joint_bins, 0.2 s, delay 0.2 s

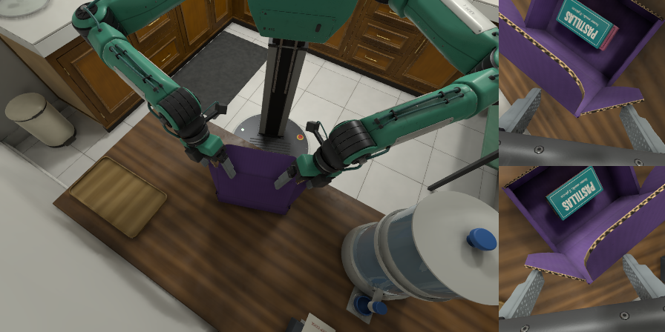R joints 75 47 -80 101 84 -69 78, 626 -171 219, 16 35 -92, 40 83 38, 97. L joints 87 31 -97 93 91 -60 79, 643 50 218, 12 -37 -92, -29 88 -38, 97. Torso joints 766. Base. Camera 910 -56 806, -46 -4 -89, -14 99 3

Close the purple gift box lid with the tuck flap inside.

124 128 127 136 119 134 138 231 126 128 127 136 117 134 141 225 128 128 128 128
